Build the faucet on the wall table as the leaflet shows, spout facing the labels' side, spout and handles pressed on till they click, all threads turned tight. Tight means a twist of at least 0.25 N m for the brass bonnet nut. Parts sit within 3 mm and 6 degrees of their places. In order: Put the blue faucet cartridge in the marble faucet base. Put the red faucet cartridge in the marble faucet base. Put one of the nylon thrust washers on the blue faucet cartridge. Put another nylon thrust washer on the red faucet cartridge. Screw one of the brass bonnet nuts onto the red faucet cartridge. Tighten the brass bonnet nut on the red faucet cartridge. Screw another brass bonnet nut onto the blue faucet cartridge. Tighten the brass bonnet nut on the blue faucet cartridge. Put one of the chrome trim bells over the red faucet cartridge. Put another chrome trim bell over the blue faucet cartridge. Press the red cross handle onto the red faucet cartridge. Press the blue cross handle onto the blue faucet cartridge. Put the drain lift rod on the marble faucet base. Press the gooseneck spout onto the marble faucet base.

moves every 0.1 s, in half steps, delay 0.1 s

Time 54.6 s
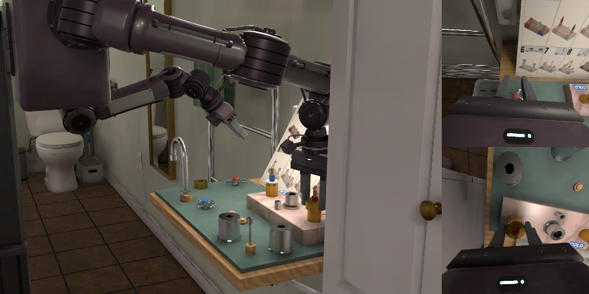C514 R555609554500600500444500583041e517520495 L519590662562575524536501407025e401566634

R496500499500608500500
R496500499500604500500
R496500499500596500500
R496500497500564500500
hold
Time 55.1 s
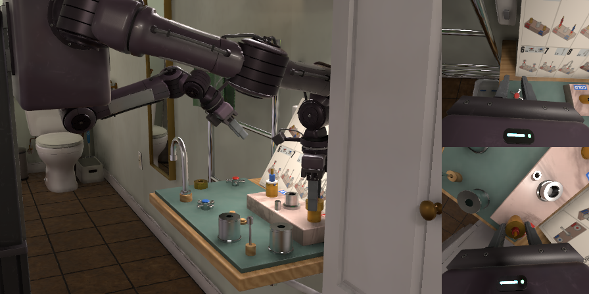C514 R555609555500600500544500590041e516523495 L519590662562575524536501407025e400566634

R496500497500504500500
hold
R496500497500500500510
hold
hold
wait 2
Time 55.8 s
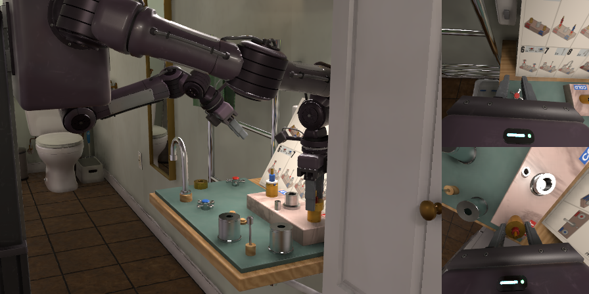C514 R555609555500600500548500588042e516523495 L519590662562575524536500407025e400566634

hold
R498498500500498500500
R498498500500464500500
R498498500500420500500
R498498498500398500500e509472508
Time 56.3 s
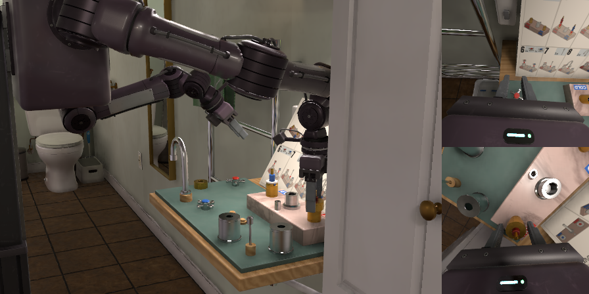C514 R554609555500600500530500596051e516523495 L519590662562575524536501407025e400566634

R498498498500394500500
R498496498500394500500
R498498500500394500500
R498498500500394500500e504476509
R498498500500394500500
